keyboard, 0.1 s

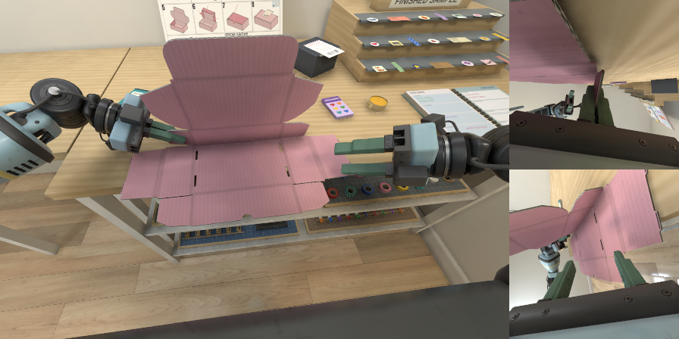R 170 285 236, -83 45 32, 49 87 4, 63. L -170 318 330, 89 46 7, 5 -25 97, 2. Base. Camera 1160, 0 80 60, 100 0 0

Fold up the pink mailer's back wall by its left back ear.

L> w1 k3 q2 l1 x2
